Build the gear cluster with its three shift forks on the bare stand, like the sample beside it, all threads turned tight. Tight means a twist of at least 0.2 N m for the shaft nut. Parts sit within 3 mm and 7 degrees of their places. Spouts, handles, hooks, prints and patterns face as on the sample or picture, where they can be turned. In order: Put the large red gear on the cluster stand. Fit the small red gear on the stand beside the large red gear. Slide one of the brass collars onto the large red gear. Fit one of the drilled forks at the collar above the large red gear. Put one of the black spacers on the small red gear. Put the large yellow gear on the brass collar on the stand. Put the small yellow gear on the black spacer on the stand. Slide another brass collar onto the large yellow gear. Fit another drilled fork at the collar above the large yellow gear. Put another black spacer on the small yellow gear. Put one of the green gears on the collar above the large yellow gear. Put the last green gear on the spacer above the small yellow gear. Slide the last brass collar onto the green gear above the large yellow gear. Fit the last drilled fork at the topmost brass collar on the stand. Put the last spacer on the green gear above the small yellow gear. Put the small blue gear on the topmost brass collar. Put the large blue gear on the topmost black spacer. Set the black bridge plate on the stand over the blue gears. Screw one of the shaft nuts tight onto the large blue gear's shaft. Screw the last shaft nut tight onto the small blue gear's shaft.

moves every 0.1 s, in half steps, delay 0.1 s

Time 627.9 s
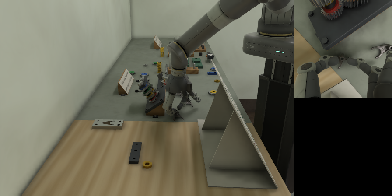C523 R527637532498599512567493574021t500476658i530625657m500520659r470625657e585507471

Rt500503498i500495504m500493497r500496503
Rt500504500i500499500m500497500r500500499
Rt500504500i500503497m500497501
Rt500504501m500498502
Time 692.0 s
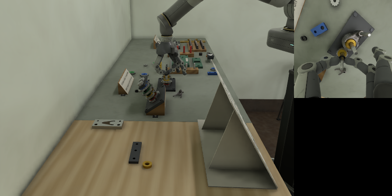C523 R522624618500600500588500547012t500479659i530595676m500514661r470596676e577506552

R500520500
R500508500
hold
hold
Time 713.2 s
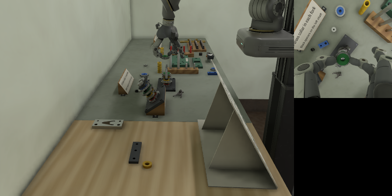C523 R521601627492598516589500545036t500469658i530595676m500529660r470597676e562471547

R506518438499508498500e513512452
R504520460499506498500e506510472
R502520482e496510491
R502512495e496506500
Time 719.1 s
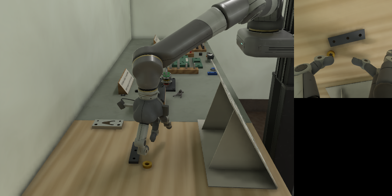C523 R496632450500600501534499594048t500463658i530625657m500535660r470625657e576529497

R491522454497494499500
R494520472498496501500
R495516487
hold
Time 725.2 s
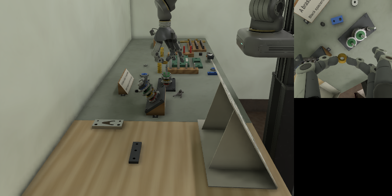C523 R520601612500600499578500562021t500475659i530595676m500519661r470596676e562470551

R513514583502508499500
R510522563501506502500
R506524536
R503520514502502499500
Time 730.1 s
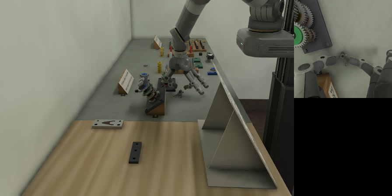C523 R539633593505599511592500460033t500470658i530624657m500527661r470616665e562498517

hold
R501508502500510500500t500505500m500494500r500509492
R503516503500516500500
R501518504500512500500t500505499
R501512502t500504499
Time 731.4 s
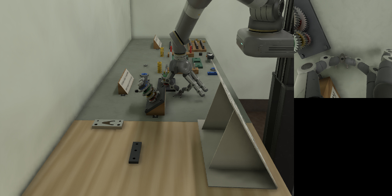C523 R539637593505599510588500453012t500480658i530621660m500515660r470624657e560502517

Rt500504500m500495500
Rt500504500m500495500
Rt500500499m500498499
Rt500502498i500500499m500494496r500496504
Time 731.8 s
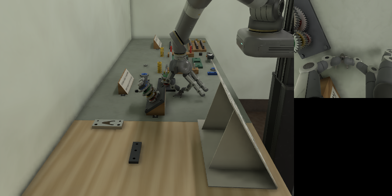C523 R539636593505599510588500453007t500482659i530622660m500513661r470625657e561502517

Rt500505496i500496503m500491494r500493506
Ri500493506r500493506
Rt500507497i500493505m500490495r500492506
R501498502i500495504r500492506
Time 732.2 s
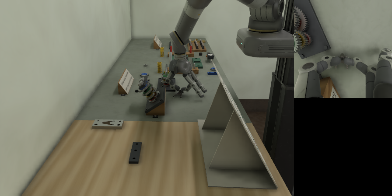C523 R539637593505599510588500453007t500481658i530613667m500512660r470617663e560502517

R501492502i500496503r500492506
R501480502t500507496i500494504r500492505
R498468505500498500500i500497502r500492505
R494448517500494500500r500492505
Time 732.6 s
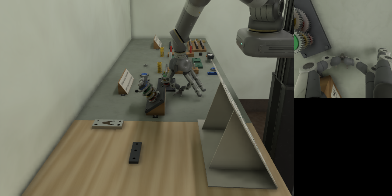C523 R539632594505599510588500453007t500481659i530607671m500512660r470607670e562499517

R489432532498492501500i500499501r500492505
R486428551496488501500
R482432565496484501500
R478434571495484504500i500501499r500499500
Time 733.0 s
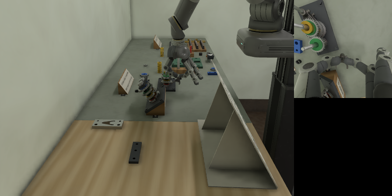C523 R536617604503600509592501462007t500481659i530607671m500512660r470600675e562487527

R475436574495482504500
R475444579495480504500
R475454583495480504500i500498501r500497501
R473472586495480504500i500496502
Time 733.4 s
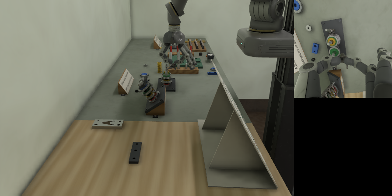C523 R530605621499600505597502476007t500481659i530607670m500512660r470599675e559477544

R475490583495480504500
R478500571496484501500i500496502r500497501
R483504554496488501500i500495502
R490504534499492503500
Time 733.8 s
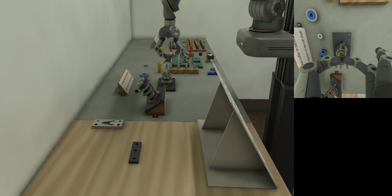C523 R525604637497600501599503488007t500481659i530602673m500512660r470595676e552478560

R495502519499494503500i500495502
R497502508i500495502
hold
R500500500
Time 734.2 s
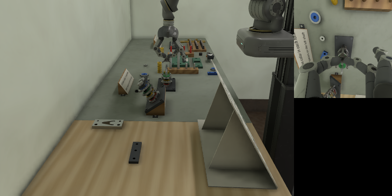C523 R524605640496600500600504491007t500481659i530596676m500512660r470594676e552478563

hold
hold
hold
hold
R499510498501500497500
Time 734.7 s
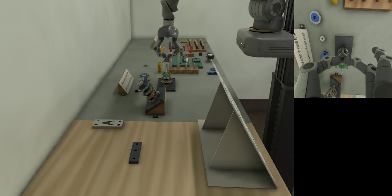C523 R524605640496600500599504491007t500481659i530595676m500512660r470594676e552478563

R499522498
R499526498
R501524502
R503530501
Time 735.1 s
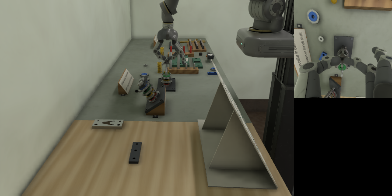C523 R524609639497600501600503491007t500481659i530595676m500512660r470594676e549481563

R500536500
R498532501
R500526500
R500520500500500500500
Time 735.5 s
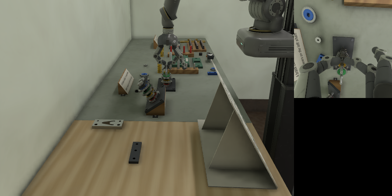C523 R524616640497600501600503491007t500482658i530595676m500512660r470594676e546485565

R500516500
hold
R500502500
hold
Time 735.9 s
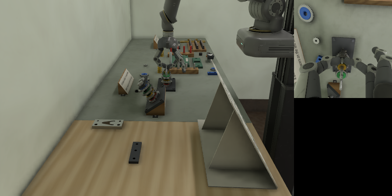C523 R524619640498600501600502491007t500482658i530595676m500512660r470594676e545487566

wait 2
Rt500505497m500492496
R500496500t500502499m500497499
R497482499500498500500t500499500m500501500
R494468496500494500500t500498500m500502500
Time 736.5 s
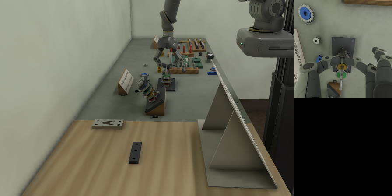C523 R524618639498600501600502491007t500482659i530595676m500512661r470594676e546486565

R485460489500486500500t500496500m500504499e515480483
R476456483499476498500t500494500i500504498m500507500r500504498
R470464478499468498500t500489501i500515492m500513500r500515492
R467474476500464500500t500492500i500517491r500517491
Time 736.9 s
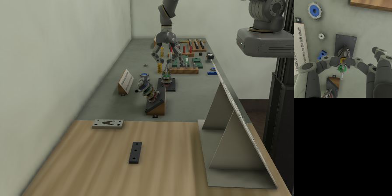C523 R520609637498600500600502505017t500477658i530597675m500518660r470596675e550481562

R466484475500464500500i500516490r500516490
R464486473500464500500t500498499i500515490r500515490
R465488475500464500500i500513490r500512491
R467488476500466500500r500509493
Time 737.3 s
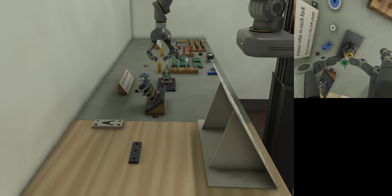C523 R513606631498600500595502533032t500471658i530618662m500527661r470618663e552478561

R465492475500466500500r500505496
R465496475500464500500i500505496
R466500475499464498500t500501500i500505496
R466504475500464500500
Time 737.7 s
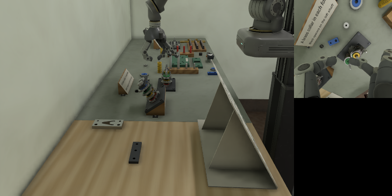C523 R505604625499600500582501557033t500471658i530623659m500527661r470625657e553477561

R466510473500464500500i500501499
R465514475500464500500
R465522475500466500500
R466530475500466500500
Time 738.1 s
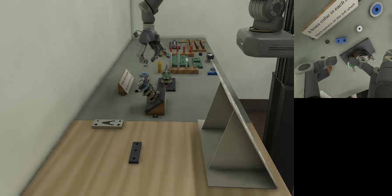C523 R497607620500600500563501578032t500471658i530623658m500527661r470625657e551480561

R466536475500464500500
R465542475500464500500
R466550475500464500500
R466554475501464502500
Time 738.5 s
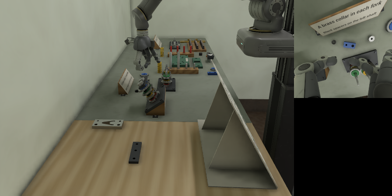C523 R490616614501600500539500592032t500471658i530623658m500527661r470625657e546486563

R469558476501466502500
R470560478501470502500
R476558483498478501500
R485554489498486501500
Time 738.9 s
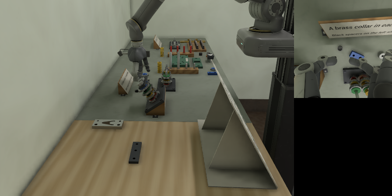C523 R483629609501600500515500599032t500471658i530623658m500527661r470625657e541496565

R493542494501492502500
R499526498
R500512500
hold
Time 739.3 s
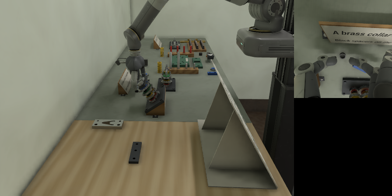C523 R481637608500600500510500600032t500471658i530623658m500527661r470624657e539500565

hold
R500498500
hold
hold
R500512500t500504500m500495499
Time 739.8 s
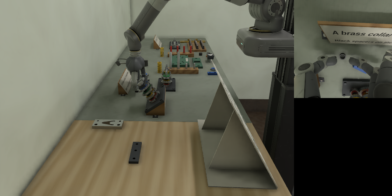C523 R481637608500600500510500599032t500471658i530623658m500527661r470624657e539500565

R502522499
R503518501t500504500m500495499
R501508502t500503500m500495500
R500504500t500503500m500495500
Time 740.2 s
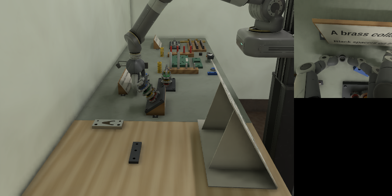C523 R481640608500600500510500599023t500475658i530623658m500521660r470624657e538502566

Rt500503500
Rt500503500m500495500
Rt500504500m500495500
Rt500504500m500495500
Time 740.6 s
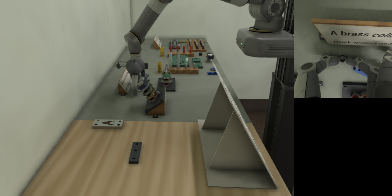C523 R481641608500600500510500599014t500478658i530623658m500516660r470624657e538502566

Rt500499500m500499500
Rt500502498i500500499m500496497r500499501
Ri500498502m500495497r500497503
R502498499t500504498i500497503m500495498r500495504
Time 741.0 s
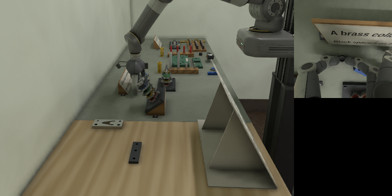C523 R481641608500600500510500599013t500479658i530621661m500515660r470624658e538502566

R500492500i500498502m500494498r500495504
R500480500i500497502r500495504
R501464502t500505498i500496503m500492497r500492506
R508440503500502500500t500506497i500496503m500492496r500492506e518460486
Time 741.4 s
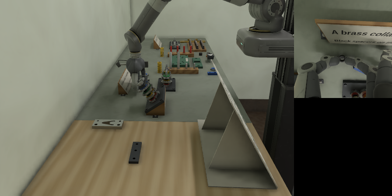C523 R482636608500600500510500599013t500479658i530615666m500515660r470617664e540499565

R517420504500508500500t500507497i500499501m500491495r500492505
R532412505500518500500i500499500m500490495r500493504
R546412512499526498500t500508496m500489494r500493504
R555416515499530498500i500498501m500488494r500492505
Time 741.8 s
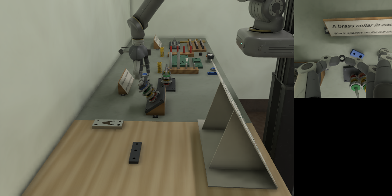C523 R488618609499600500523500597013t500479658i530611668m500515660r470607670e547485562

R562422516499532498500i500493505r500492505
R566432515499534498500i500492505r500492504
R567444517499536498500
R567462517501536497500
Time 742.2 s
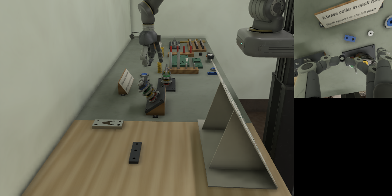C523 R502603613499600500547501588013t500479658i530603673m500515660r470598675e558472559

R567480517501536497500i500497502r500497501
R564498516499534498500i500496502
R560510517499532498500
R551522514501526497500
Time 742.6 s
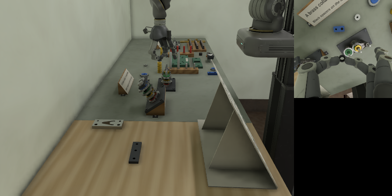C523 R516601616500600500568501573013t500479658i530599675m500515660r470595676e562467558

R538526509501520497500
R521526505500512500500i500498501
R510522503
R503512501
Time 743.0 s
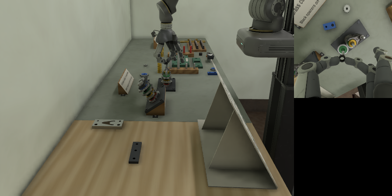C523 R522607618500600500575500566013t500479658i530598675m500515660r470595676e561468559

hold
hold
hold
hold
hold
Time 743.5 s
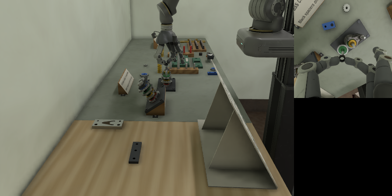C523 R522607618500600500575500566013t500479658i530597676m500515660r470595676e560469559

hold
R501514502
R501528504
R499538503e475526501
R499540503e475528501
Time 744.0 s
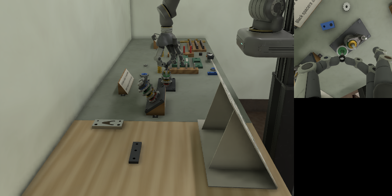C523 R522612618500600500575500566013t500479658i530597676m500515660r470595676e557472559

R500542500e477526507
R502540499500502500500e480522508
R502530499
R500520500
